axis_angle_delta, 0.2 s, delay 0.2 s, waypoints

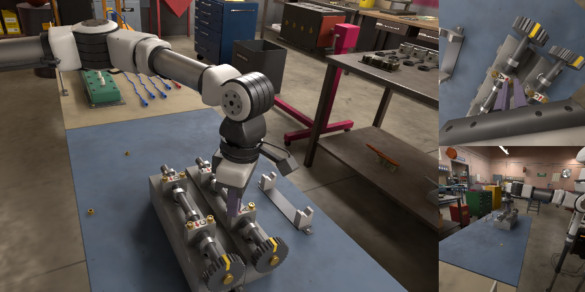R 676 -437 126, 0 0 -100, -86 -52 0, 9. Base. Camera 357 -744 530, 56 64 -52, 77 -63 6

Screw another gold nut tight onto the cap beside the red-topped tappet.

position: 0.0 0.0 0.1; rotation: -0.31 -0.12 -0.94 0.1; gripper: 1.7
base: 0.0 0.0 0.0
